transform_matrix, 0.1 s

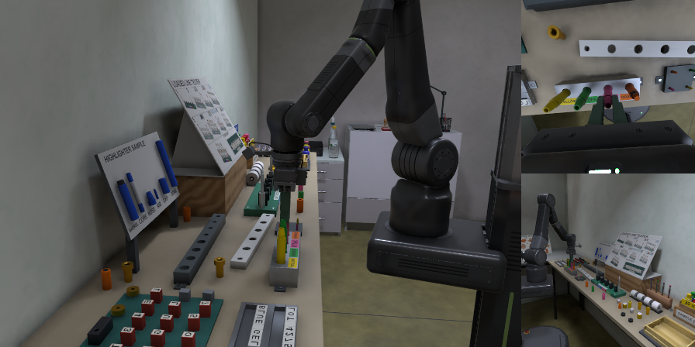R 346 229 112, 1 0 -100, 25 -97 0, 13. Base. Camera 54 1136 437, 35 -91 -23, -93 -36 0
matrix: 0.969 0.247 0.007 0.346 0.247 -0.969 0.004 0.229 0.008 -0.002 -1.000 0.112; gripper: 0.013
base: 0.000 0.000 0.000

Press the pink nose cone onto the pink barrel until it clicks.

matrix: 0.969 0.247 0.005 0.346 0.247 -0.969 0.002 0.229 0.006 0.000 -1.000 0.111; gripper: 0.031
